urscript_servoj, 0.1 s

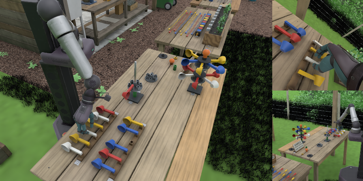R joints 68 51 24 100 88 -42 -51, 350 -458 74, 7 -2 -100, -25 -97 0, 26, tips 15 26 124, 24 67 125, 7 68 126, -10 40 66, -21 39 60. Torso joints 686. Base. Camera 689 -953 827, -15 73 -66, 97 22 2
servoj([1.1824, 0.8844, 0.4120, 1.7444, 1.5355, -0.7285, -0.8913])
rq_move(185)
set_thumb([0.015, 0.026, 0.124])
set_index([0.024, 0.067, 0.125])
set_middle([0.007, 0.068, 0.126])
set_ring([-0.010, 0.040, 0.066])
set_little([-0.021, 0.039, 0.060])
set_torso([0.686])
set_base([0.000, 0.000, 0.0000])

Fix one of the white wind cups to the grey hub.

servoj([1.1728, 0.9094, 0.4024, 1.7339, 1.5138, -0.7257, -0.8680])
set_ring([-0.010, 0.040, 0.065])
set_little([-0.021, 0.039, 0.059])
